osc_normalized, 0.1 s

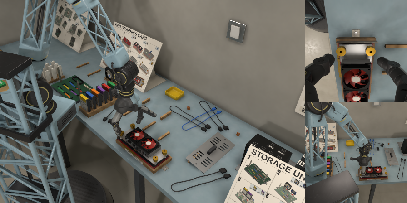R 184 -378 93, 0 0 -100, 88 -47 0, 90, tips 0 -58 176, 30 125 156, 0 55 178, -30 125 156. Base. Camera -693 -833 983, 74 29 -61, 36 -93 0

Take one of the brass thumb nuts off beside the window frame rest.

[0.012, 0.002, 0.000, -0.001, -0.001, -0.077, 0.05, 0.000, 0.011, 0.000, 0.000, 0.000, 0.000, 0.000, -0.022, 0.000, 0.000, 0.000, 0.000, 0.000, 0.000, 0.000]
